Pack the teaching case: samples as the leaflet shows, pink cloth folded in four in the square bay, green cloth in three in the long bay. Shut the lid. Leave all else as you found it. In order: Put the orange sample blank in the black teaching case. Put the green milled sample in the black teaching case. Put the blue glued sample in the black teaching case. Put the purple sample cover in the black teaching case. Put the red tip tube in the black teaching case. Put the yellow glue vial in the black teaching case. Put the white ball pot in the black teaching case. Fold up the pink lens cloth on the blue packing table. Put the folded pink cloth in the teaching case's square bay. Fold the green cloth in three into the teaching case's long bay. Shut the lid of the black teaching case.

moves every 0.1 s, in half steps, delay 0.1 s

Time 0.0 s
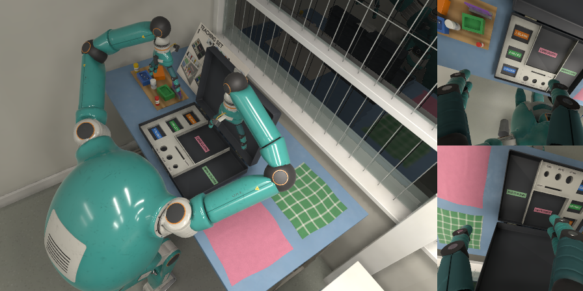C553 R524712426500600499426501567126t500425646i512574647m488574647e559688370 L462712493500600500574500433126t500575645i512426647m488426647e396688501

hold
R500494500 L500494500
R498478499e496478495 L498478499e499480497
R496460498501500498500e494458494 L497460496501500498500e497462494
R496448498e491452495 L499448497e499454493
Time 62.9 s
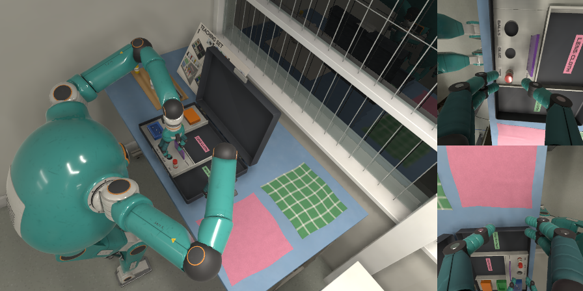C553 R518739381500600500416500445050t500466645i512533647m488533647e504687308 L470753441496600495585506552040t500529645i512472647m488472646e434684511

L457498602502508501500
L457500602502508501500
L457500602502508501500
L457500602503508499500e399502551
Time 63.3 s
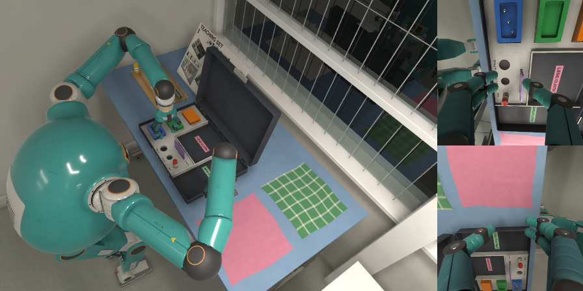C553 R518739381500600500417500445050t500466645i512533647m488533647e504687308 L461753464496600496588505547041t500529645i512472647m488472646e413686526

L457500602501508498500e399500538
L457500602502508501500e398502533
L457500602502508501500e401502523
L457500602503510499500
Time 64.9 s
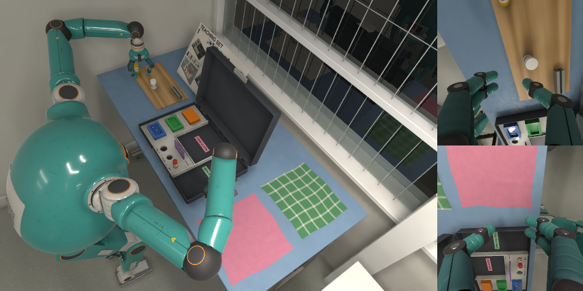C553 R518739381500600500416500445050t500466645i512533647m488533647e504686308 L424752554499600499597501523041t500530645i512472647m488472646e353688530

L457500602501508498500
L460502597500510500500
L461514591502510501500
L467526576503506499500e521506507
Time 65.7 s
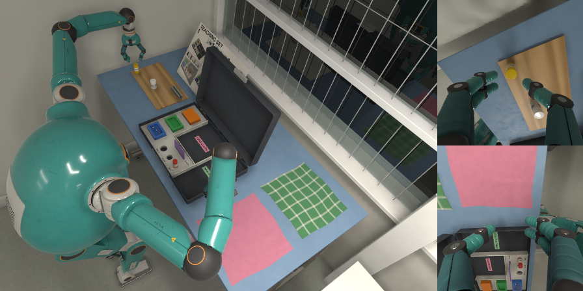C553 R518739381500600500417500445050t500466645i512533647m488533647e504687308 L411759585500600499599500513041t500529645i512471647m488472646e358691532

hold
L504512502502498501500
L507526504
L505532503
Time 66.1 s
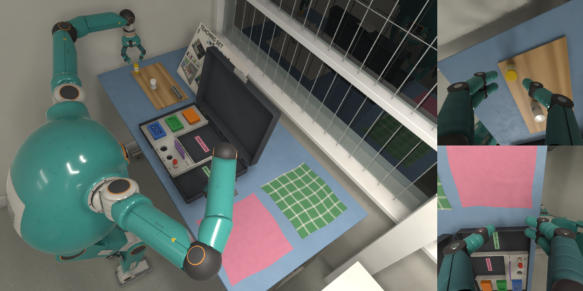C553 R518739381500600500416500445050t500466645i512533647m488533647e504687308 L411761585500600500599500514041t500530645i512471647m488472646e359692533

L502530501
L500524500
L500520500
hold
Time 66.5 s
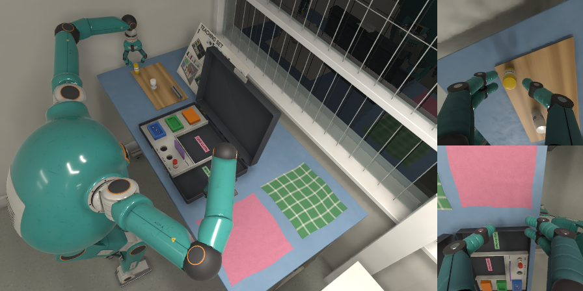C553 R518739381500600500416500445050t500466645i512533647m488533647e504687308 L412767585500600500599500514041t500529645i512471647m488472646e360693533

hold
Lt500496500i500504500m500504500
Lt500488500i500512500m500512500
Li500512500
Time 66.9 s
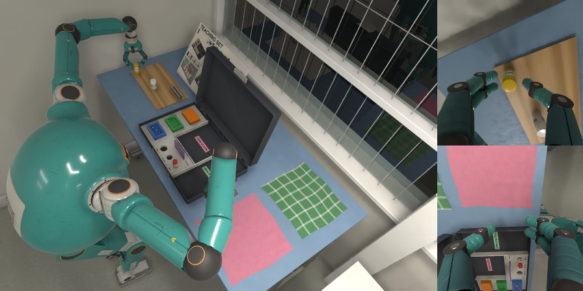C553 R518739381500600500416500445050t500466645i512533647m488533647e504687308 L412768585500600500599500514037t500528645i512473647m488474646e360693533

Lt500497500i500501500m500501500
Lt500496499i500504499m500503499
Lt500493497i500505498m500506498
Lt500490497i500508498m500508498
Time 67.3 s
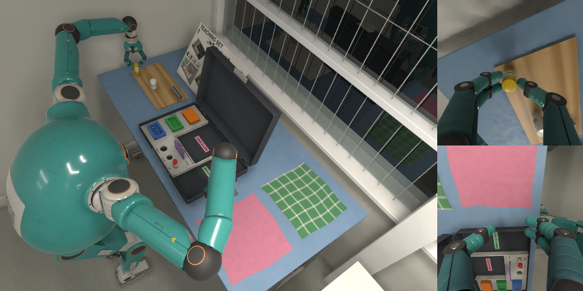C553 R518739381500600500416500445050t500466645i512533647m488533647e504687308 L412768585500600500599500514022t500519645i512481646m488481646e360693533

hold
Lt500494498m500507498
Lt500496499i500502500
Lt500497500i500501500m500506499
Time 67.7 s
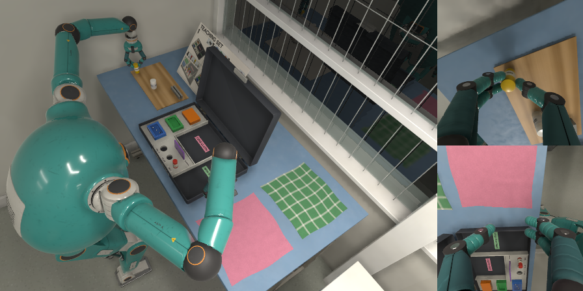C553 R518739381500600500417500445050t500466645i512533647m488533647e504687308 L412768585500600500599500514017t500517644i512485646m488481646e360693533

L500496500
L500476500t500496499
L500448500t500495498i500502499m500506498
L501420498
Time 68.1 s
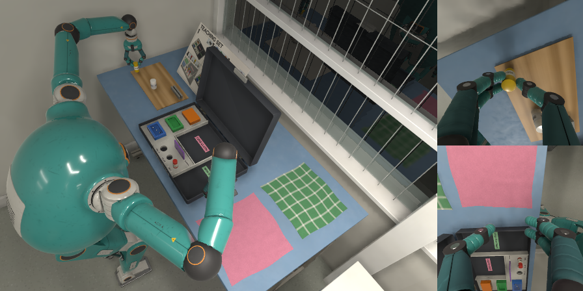C553 R518739381500600500417500445050t500466645i512533647m488533647e504687308 L412764585500600500599500514017t500517645i512485646m488482647e360693533

L502408492
L514418467499498502500
L525438438499494502500t500494498i500503500m500507498
L533466420499492502500t500493498m500508498
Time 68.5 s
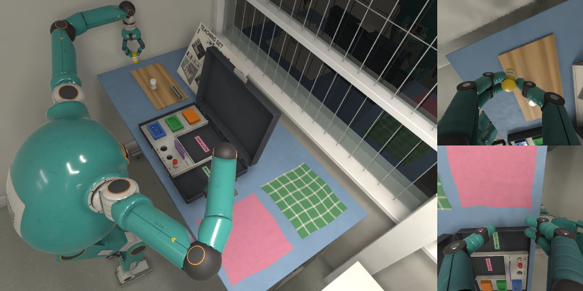C553 R518739381500600500416500445050t500466645i512533647m488533647e504687308 L414746580500600500599500515017t500517645i512485645m488482647e357689531

L538490407499492502500t500492497i500504499
L540502403500492500500
L539504400500492500500m500509497
L539504400497490501500
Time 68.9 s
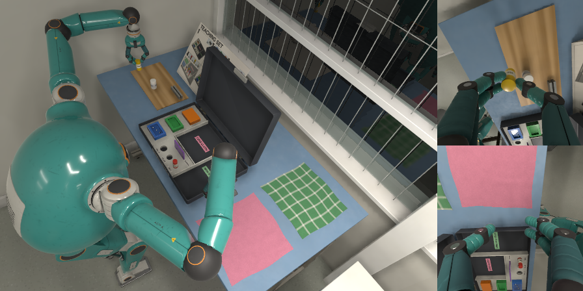C553 R518739381500600500416500445050t500466645i512533647m488533647e504687308 L422743560499600501598501522016t500517645i512485646m488482647e353687530

L541502401497490501500
L541502401498492499500e520494504
L541502401498492499500e527492506
L539502400497492501500e536494509
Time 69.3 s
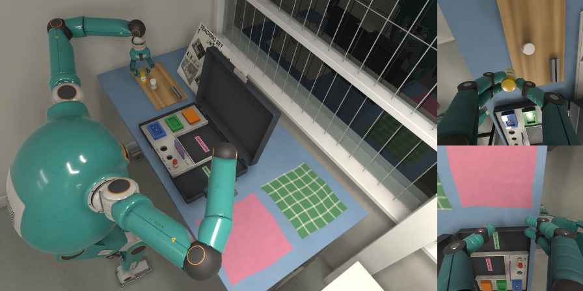C553 R518739381500600500417500445050t500466645i512533647m488533647e504686308 L431744535498600501596502529016t500517645i512486646m488482647e357686531

L538502402499492502500e545494509
L540502403499490502500t500494498i500503499m500508497
L539502400497490501500t500495499i500502500m500507498
L539502400498492499500
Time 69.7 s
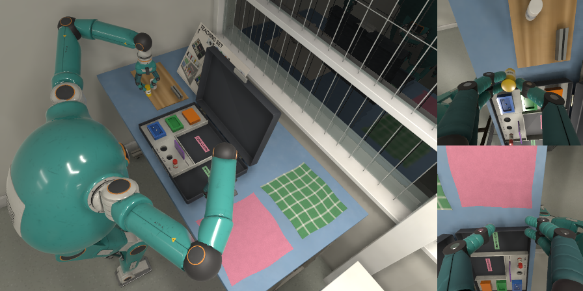C553 R518739381500600500417500445050t500466645i512533647m488533647e504687308 L439744515497600500594503535016t500517645i512486646m488482647e366685532

L541502401498492499500
L541502401498490499500i500502499
L539502400499490502500e592488491
L539502400499492502500e596486484
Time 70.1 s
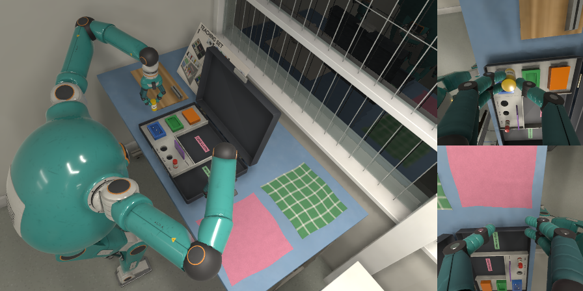C553 R518739381500600500417500445050t500466645i512533647m488533647e504687308 L447745493496600500591503541017t500517646i512485646m488482647e382684533

L539502400498492499500e595490477
L539502400498492499500e597492469
L539500400499492502500e599490461
L539502400497490501500e594490454
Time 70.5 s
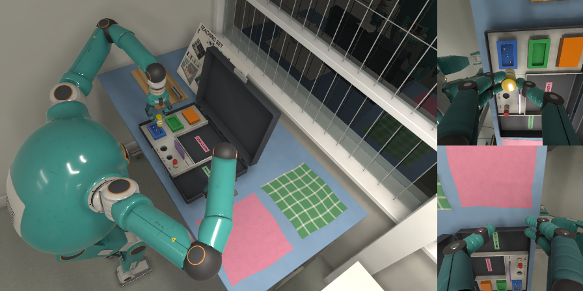C553 R518739381500600500417500445050t500466645i512533647m488533647e504687308 L455745471495600500589504546017t500517646i512485646m488482647e405682528

L539506400498490499500
L537514404500492500500
L535524412500492500500
L523548437
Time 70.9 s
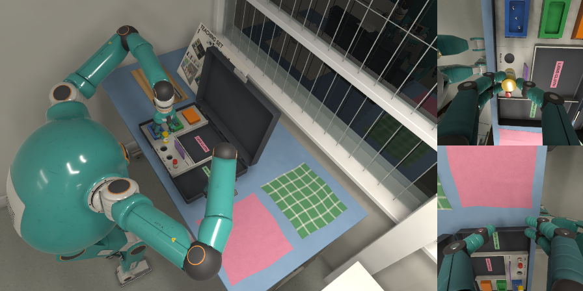C553 R518739381500600500416500445050t500466645i512533647m488533647e504687308 L464749447494600500584505553017t500517646i512485646m488482647e430681512

L513564464498498499500t500494497
L505558487t500493497i500503499m500508498
L501536498t500492497i500504499m500508497
L499518502t500494498i500503499
